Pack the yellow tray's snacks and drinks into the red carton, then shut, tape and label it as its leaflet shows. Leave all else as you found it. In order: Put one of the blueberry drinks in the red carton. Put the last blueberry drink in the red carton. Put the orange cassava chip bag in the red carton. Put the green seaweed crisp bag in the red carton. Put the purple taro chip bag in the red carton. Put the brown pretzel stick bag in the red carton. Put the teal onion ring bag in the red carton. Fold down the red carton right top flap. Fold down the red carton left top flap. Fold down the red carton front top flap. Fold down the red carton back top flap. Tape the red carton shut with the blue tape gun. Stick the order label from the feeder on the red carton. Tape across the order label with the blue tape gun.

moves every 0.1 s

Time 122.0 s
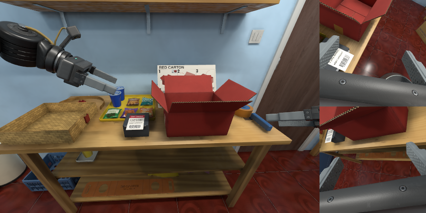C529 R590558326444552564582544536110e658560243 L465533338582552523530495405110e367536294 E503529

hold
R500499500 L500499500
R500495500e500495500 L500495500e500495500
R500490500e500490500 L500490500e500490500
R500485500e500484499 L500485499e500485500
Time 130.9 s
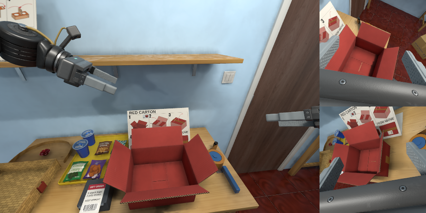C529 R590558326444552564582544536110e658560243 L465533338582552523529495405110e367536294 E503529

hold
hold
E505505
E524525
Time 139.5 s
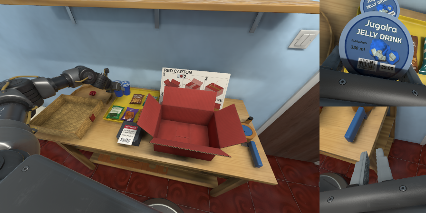C546 R649630274478562575596500528014e650546174 L426633419513574566598500481072e379568325 E520546

L514482494
L527465487500501500500
L536454484501502500500
L536456483500502500500
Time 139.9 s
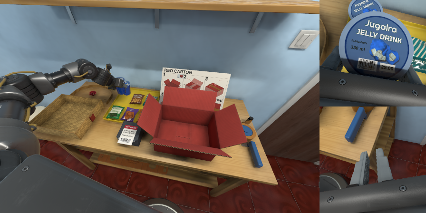C546 R649630274478562575596500528014e650546174 L435623415514574566598500479072e380565327 E520546

L537457484500502500500
L536459484500502500500e516481514
L539462483500502500500e520481516
L541465480500502500500e524482516
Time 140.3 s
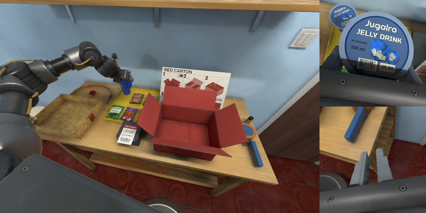C546 R649629274478562575596500528014e650545173 L450606408516574565597500477072e386557332 E520546

L546469477500503500500e527478517
L547476476500503500500e530469517
L548480475500503500500e532462515
L549482474500503500500e536456513
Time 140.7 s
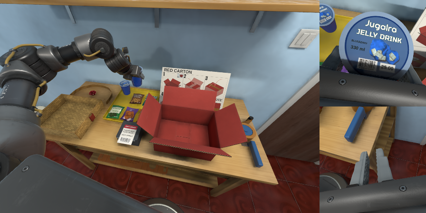C546 R649629274478562575596500528014e650546174 L469596399518574565596500473072e398546338 E520546

L549486472500503500500e540457511
L550489472500503500500e544457508
L549491472499503500500e547458505
L549493472499503500500e550460502
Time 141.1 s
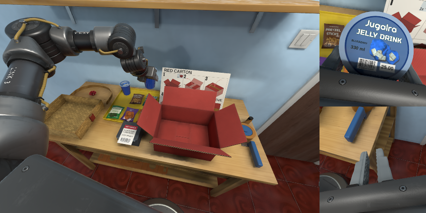C546 R649630274478562575596500528014e650546174 L489592388521574564595500469072e415529342 E520546

L549495471500504500500e552465499
L549497471500504500500e554474498
L549499472500503500500e554482498
L550501472500503500500e556482494
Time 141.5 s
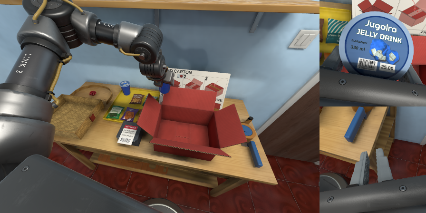C546 R649630274478562575596500528014e650546174 L509591377524574562594500465072e437518341 E520546

L549503472500504500500e556486491
L549506471500504500500e554493491
L548509472500503500500e552502492
L547514473500503500500e552508491
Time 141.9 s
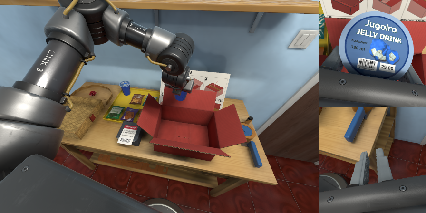C546 R649630274478562575596500528014e650546174 L529594365526574561592500460072e459515338 E520546

L544521475500503500500e549514491
L541527477500503499500e546519491
L536535480
L528542484501502500500
